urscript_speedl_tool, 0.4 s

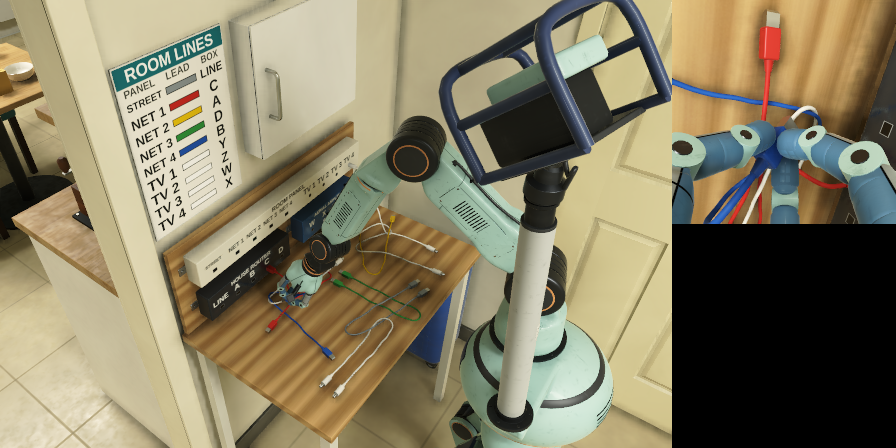R -132 1116 1029, -45 88 17, -50 -41 76, 6, tips 0 -15 146, 3 2 145, -13 8 146. Base. Camera 1200, 0 64 76, 100 1 0

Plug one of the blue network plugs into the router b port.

speedl(in_tool([0.010, 0.043, 0.028, -0.39, 0.06, 0.60]), a=5)
rq_move(255)
set_thumb([0.000, 0.002, -0.002])
set_index([0.000, 0.000, 0.000])
set_middle([0.003, 0.000, -0.003])
set_base([0.000, 0.000, 0.000])
